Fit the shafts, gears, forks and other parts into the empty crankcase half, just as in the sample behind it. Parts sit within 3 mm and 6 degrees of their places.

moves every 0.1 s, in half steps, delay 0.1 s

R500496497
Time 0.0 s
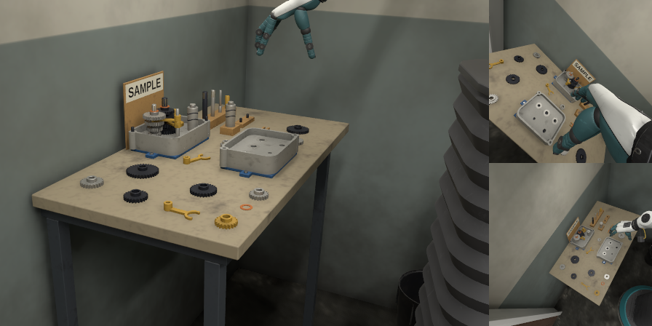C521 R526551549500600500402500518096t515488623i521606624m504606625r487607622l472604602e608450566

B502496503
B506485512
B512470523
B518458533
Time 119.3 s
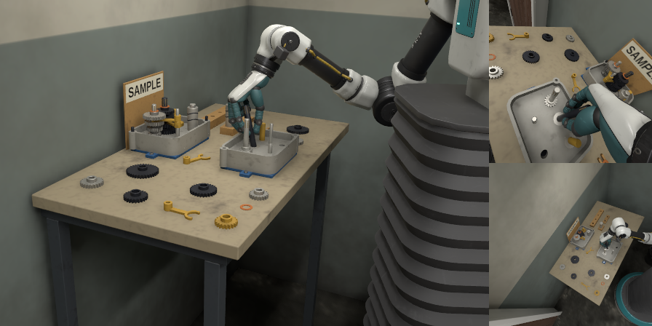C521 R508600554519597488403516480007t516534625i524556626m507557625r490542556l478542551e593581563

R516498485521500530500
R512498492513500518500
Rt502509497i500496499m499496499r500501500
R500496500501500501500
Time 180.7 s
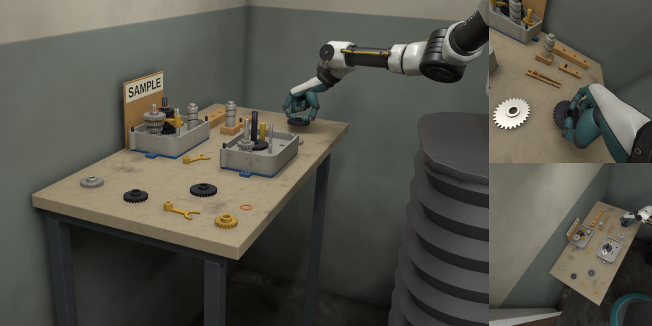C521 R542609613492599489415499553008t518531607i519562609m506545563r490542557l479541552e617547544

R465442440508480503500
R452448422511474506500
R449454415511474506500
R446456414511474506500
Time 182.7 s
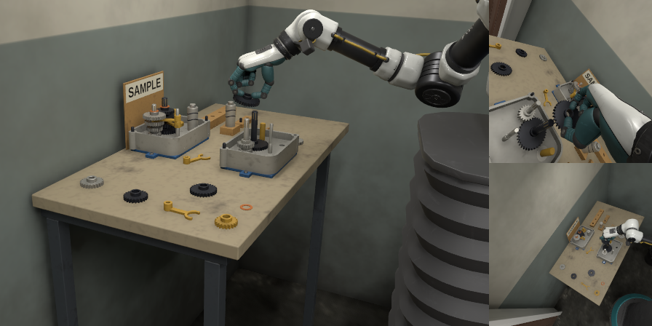C521 R505581557479598507403480487008t519530607i519562608m506545563r490543556l478542551e611560534

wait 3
R501496499
hold
R501496499
hold
hold
R500496497
hold
hold
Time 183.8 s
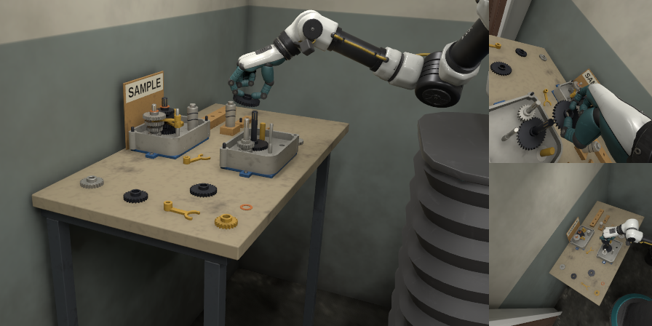C521 R505582557479598507403480487008t519530607i519562608m506545563r490543556l478542551e611561534

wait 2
R513502488504498502500
R527508479510498502500
R531512475511498504500
R527512476510496505500
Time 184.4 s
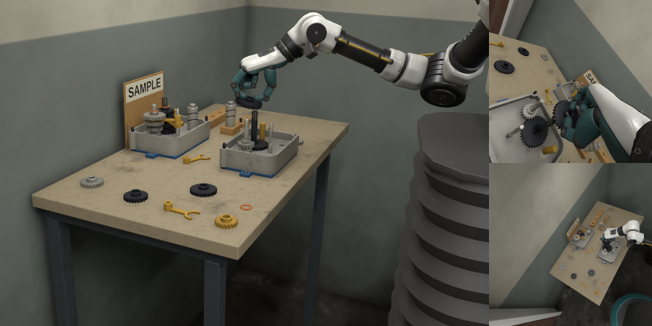C521 R507583556478597510403480486008t519530607i519562608m506545563r490543556l478542551e615560534

R516510485
R506506495
R499502499
R496502501497500497500
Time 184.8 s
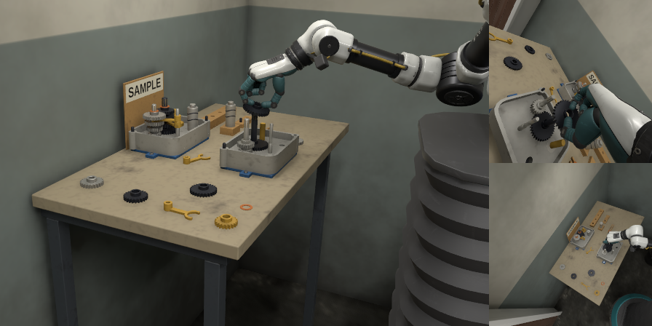C521 R511586553476596514404478483008t519530607i519562608m506545563r490543556l478542551e621560534

R494500502492500488500
R494500502483502478500
R496500501478502472500
R494500500478500472500
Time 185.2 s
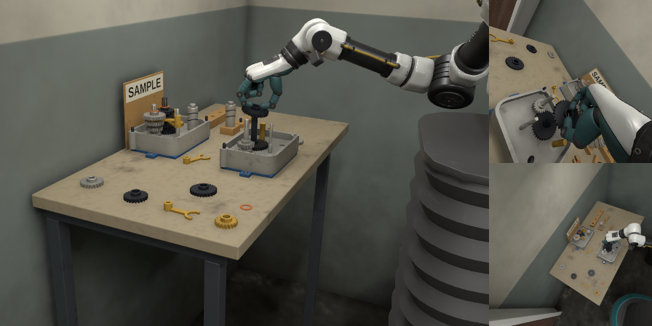C521 R510587553487599505402488485008t519530607i519562608m506545563r490543556l478542551e612562533

R497496500487498482500
R500494497
hold
hold
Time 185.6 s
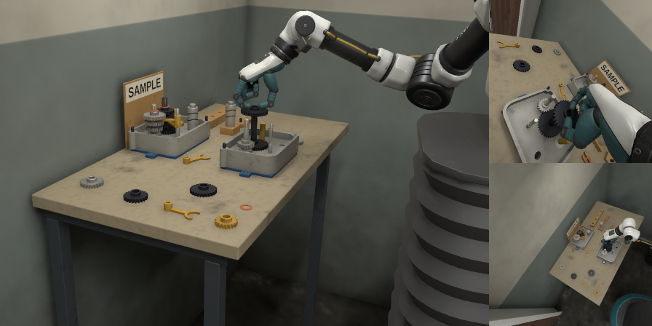C521 R510588553497600497401497485008t519530607i519562608m506545563r490543556l478542551e606562533

hold
hold
R500516497
R500536497
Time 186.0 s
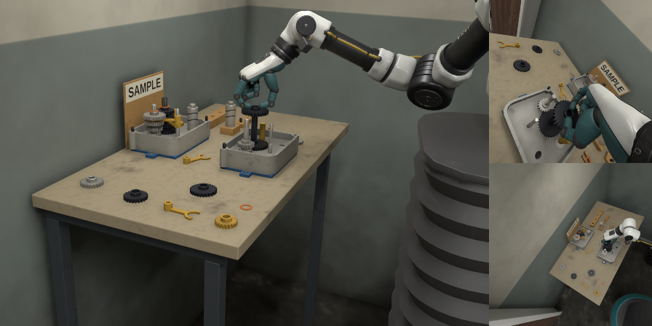C521 R510588553497600497401497485008t519530607i519562608m506545563r490543556l478542551e606562532

R503552497499500499500
R503550500
R501546499
R501536499
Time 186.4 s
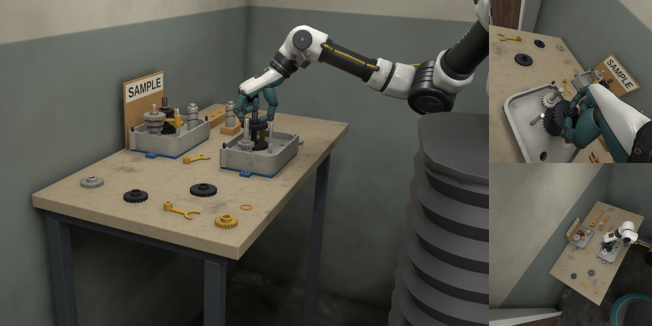C521 R510599554498600497401498485008t519530607i519562608m506545563r490543556l478542551e606566528

R502526496
R501514499
R501504499
hold
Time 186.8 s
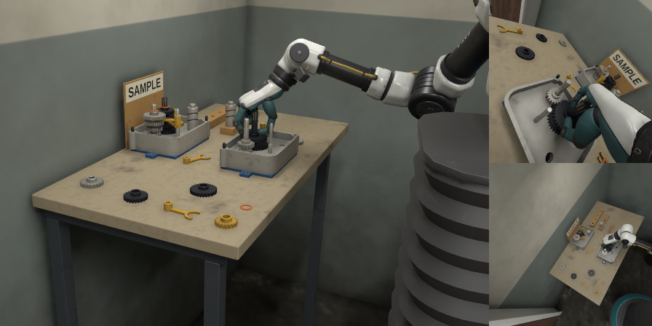C521 R510605554498600497401497485008t519530607i519562608m506545563r490543556l478542551e606567527

hold
hold
Rt502510496i501490495
Rt499500500i500499500
Rt500498500i500502500
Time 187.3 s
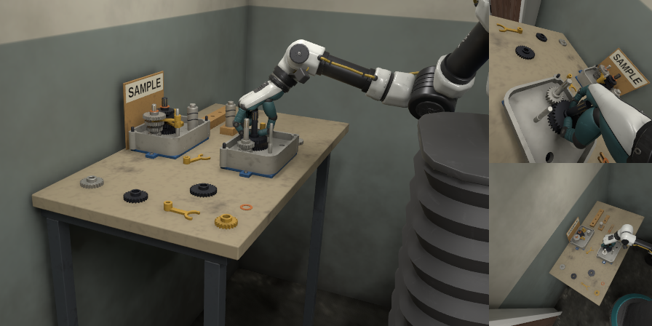C521 R510605554498600497401497485008t520530607i519562609m506545563r490543556l478542551e606567527

Rt500496500i500504500
hold
hold
Rt499501500i499501500m500499505r500500503l500499501
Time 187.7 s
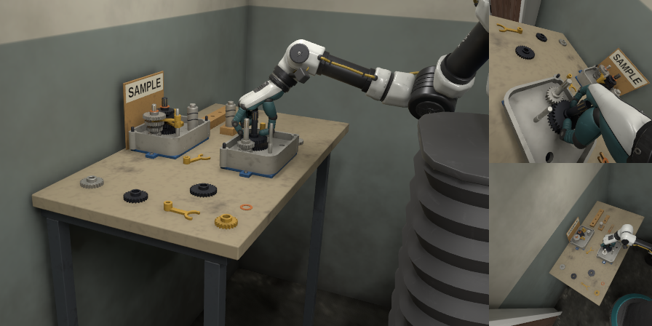C521 R510604554498600497401497485013t519527607i519565609m506545563r490543556l478542551e606567527

Ri499500499m500500506r500500504l501498505
Rt498502499i498500499m500500506r500499503l500498504
Rm500500506r500498506l501498504
Rm500499505r500499504l500499504
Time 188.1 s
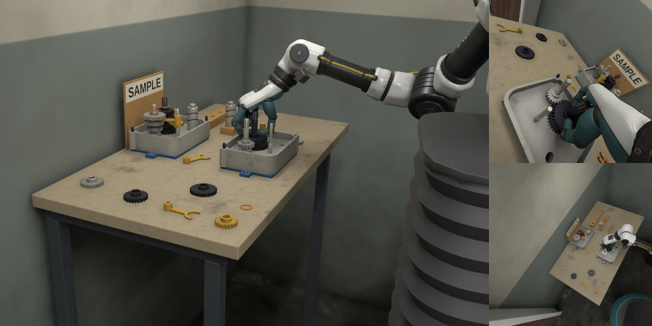C521 R510604554498600497401497485012t518528606i518565608m506544570r490542561l478539555e606567527

R500492497
R500468497m500500502r500500502l500500503
R500438497
R501410499
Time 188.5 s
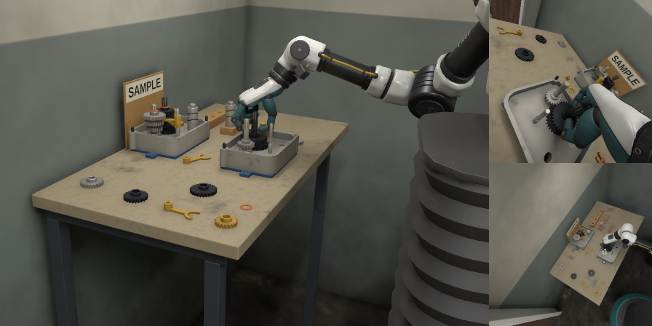C521 R510599554498600497401497485011t517529606i517566608m506543574r490541565l478539559e606565529

R503400497r500499501
R503410497
R500430497
R500458497
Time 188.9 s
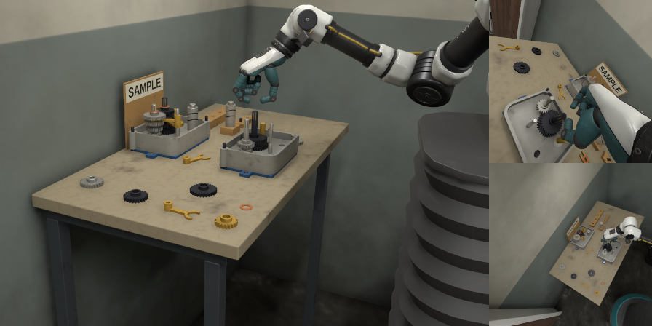C521 R510581554498600497401497485011t517529606i517566608m506543574r490540566l479539559e606559535

hold
hold
hold
B503503498
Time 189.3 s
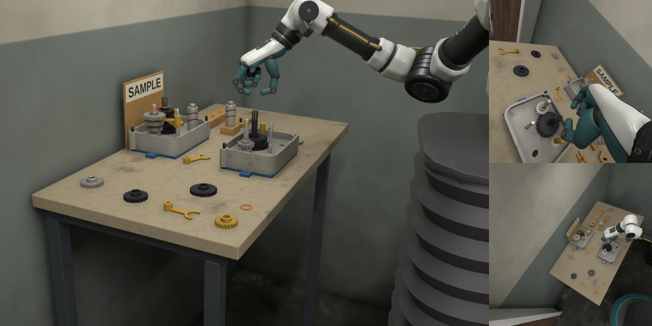C521 R510579553498600497401497485011t517529606i517566608m506543574r490540566l479539559e606558535

B510511493
B520521485
B530530478
B538537473
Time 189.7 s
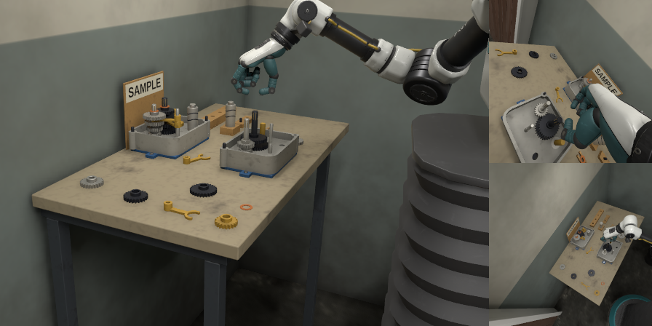C521 R507579552497600497401497489011t517528606i517566608m506543574r490540566l479539559e600559529

B541541471
B540540471
B536536474
B529529480
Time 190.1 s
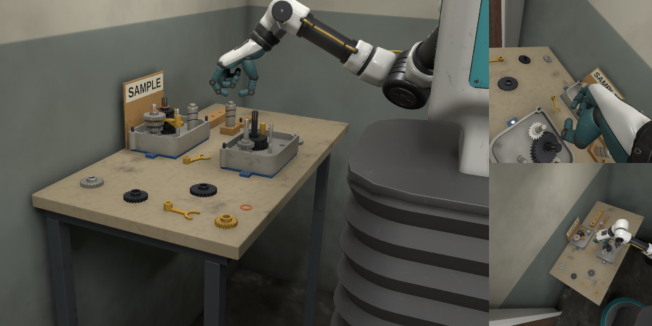C521 R495579547498600497400498498011t517528606i517566608m506543574r490540566l479539559e588558518

B519519486
B508508494
hold
hold
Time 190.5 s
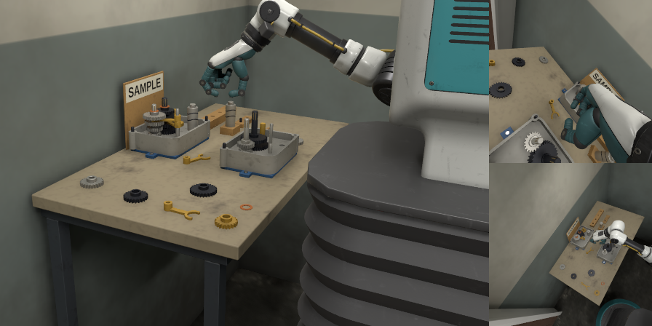C521 R493579547497600497400497500011t517529606i517566608m506543574r490540566l479539559e586557515

hold
hold
hold
hold
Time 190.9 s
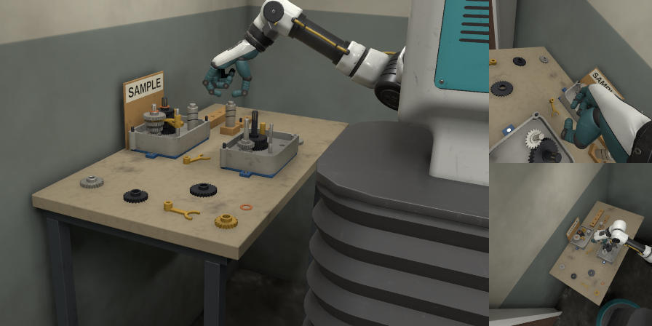C521 R493579547497600497400497500011t517528606i517566608m506543574r490540566l479539559e585558514

hold
hold
hold
hold
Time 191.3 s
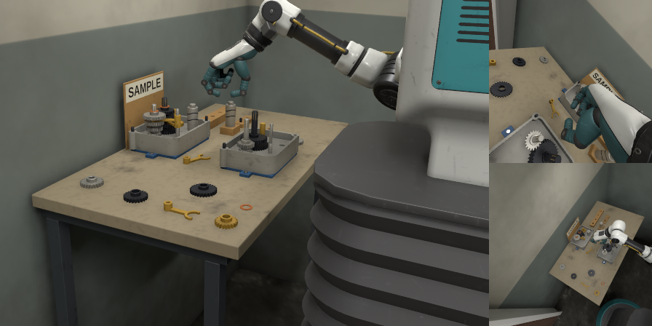C521 R493579547497600497400497500011t517528606i517566608m506543574r490540566l479539559e585558514

R496502496500510500500t500498500i500502500
R492508494500520500500
R488514492500528500500
R488516492501534499500
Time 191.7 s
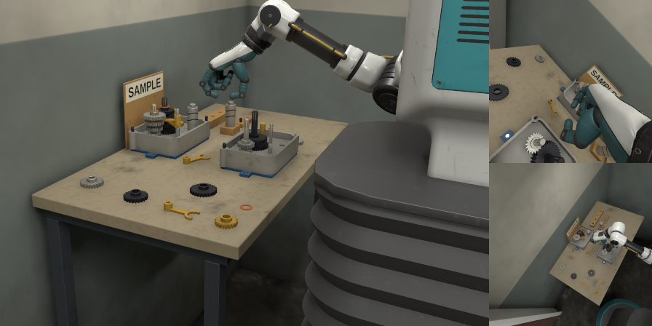C521 R491581546497600497401497513014t517527606i517568608m506543574r490540566l479539559e583562511

R488518492501538499500
R486518493500538500500
R486518493500538500500
R486518493501536499500
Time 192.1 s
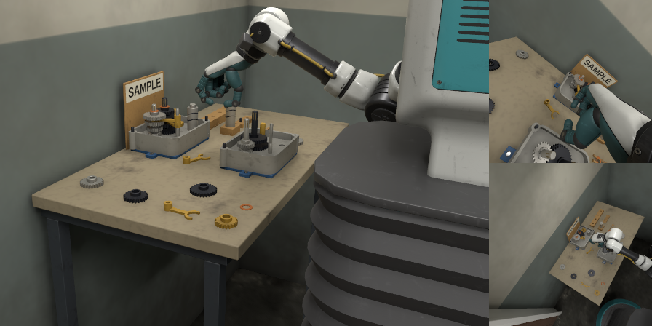C521 R489586545497600498408498539014t517527606i517568608m506543574r490540566l479539559e578569503

R485518492500536497500
R485518492500536497500
R486518493501538499500
R486518493501536499500
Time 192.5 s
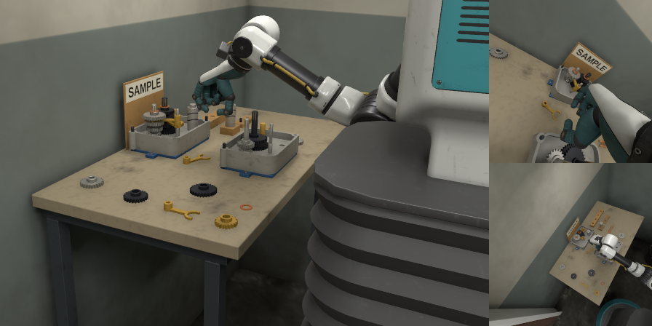C521 R485591544498600498422499562014t517527606i517568608m506543574r490540566l479539559e569575493

R486518493500536500500
R488518492500536500500
R488520492501538499500
R486518493501538499500
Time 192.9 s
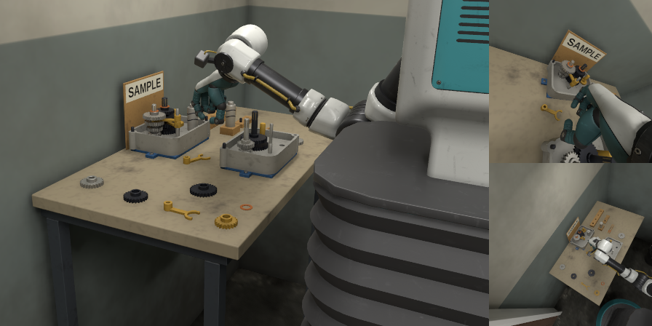C521 R483595543498600499441500581014t517527606i517568608m506543574r490540566l479539559e561577484

R486518493501538499500
R486518493501536499500
R486516493501536499500
R488516492500536500500
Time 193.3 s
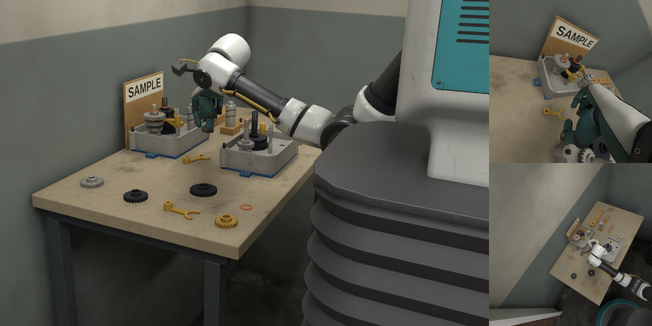C521 R479600543498600500465500594014t517527606i517568608m506543574r490540566l479539559e553577477

R488518492500536500500
R488520492501536499500
R486518493501536499500
R486518493499538499500
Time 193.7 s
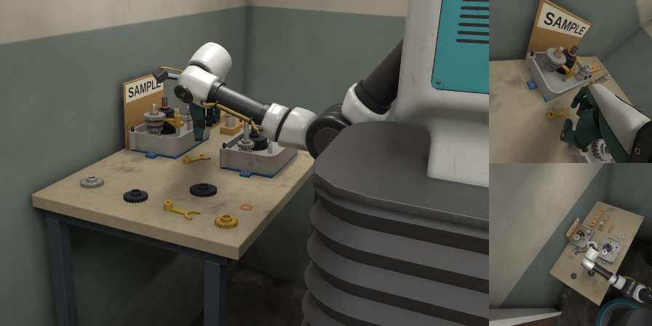C521 R477604542499600500490499600014t517527606i517568608m506543574r490540566l479539559e545574473

R486516493499538499500
R486516493501536499500
R488518492501536499500
R486518493500536500500
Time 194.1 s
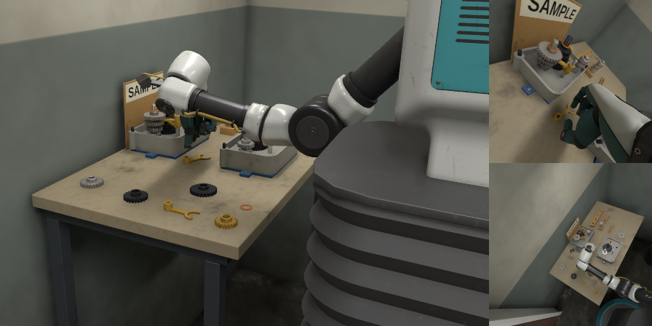C521 R474609541500600500517500598014t517527606i517568608m506543574r490540566l479539559e537569472

R489514494500530500500
R493508495500524500500
R497504497
R499498499500504500500
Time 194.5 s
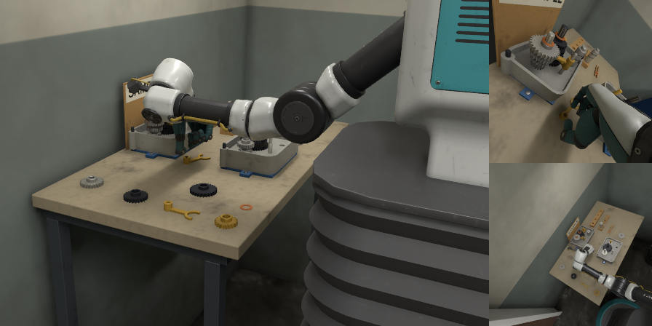C521 R472611540500600500534500594014t517527606i517568608m506543574r490540566l479539559e532565473

hold
hold
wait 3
R501512499
R501526499
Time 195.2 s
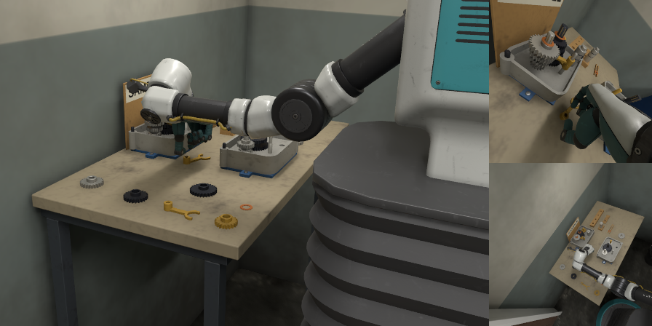C521 R471612540500600500534500594014t517527606i517568608m506543574r490540566l479539559e531564473

R501526499500502500500
R501516499
hold
hold
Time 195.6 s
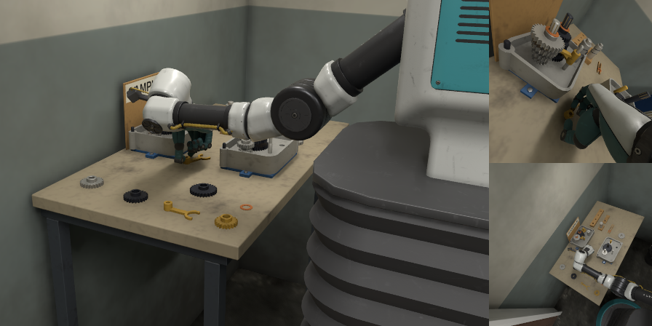C521 R472617540500600500535500594014t517527606i517568608m506543574r490540566l479539559e531564473

hold
hold
R500498497t500505500i500495500
R500500497
Ri500495500
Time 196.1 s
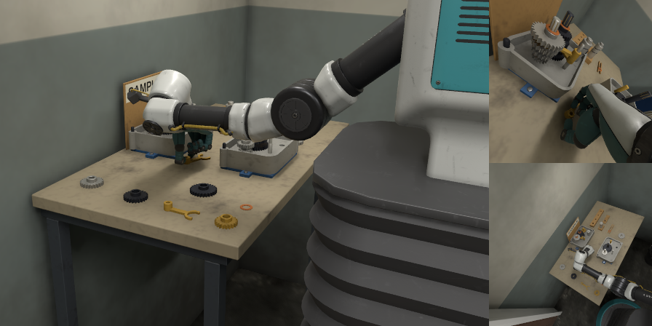C521 R472618540500600500535500594009t517530606i518564608m506543574r490540566l479539559e531564473

Ri501495500
Rt500501500i501495500
Rt500501500i501495500
Rt500498500i500499499
